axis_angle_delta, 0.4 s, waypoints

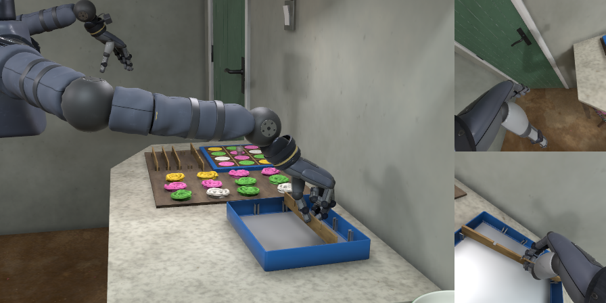R 630 -541 49, 4 2 -100, 99 -14 3, 0, tips 15 39 124, 24 52 126, 6 54 125, -10 43 56, -22 42 51. L 380 479 265, 0 0 -100, -88 -48 0, 96, tips 15 12 123, 21 -106 124, 4 -106 125, -13 -107 122, -28 -104 102. Base. Camera 148 -1454 436, 31 92 -24, 95 -32 0

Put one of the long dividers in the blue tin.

right position: 0.0 0.0 -1.1; rotation: -0.89 0.14 -0.43 0.1; thumb: 0.3 1.7 -0.6; index: -0.2 -0.9 -0.3; middle: -0.1 -0.6 -0.3; ring: 0.0 -0.1 0.0; little: 0.1 0.0 0.0
left position: 0.0 0.0 0.0
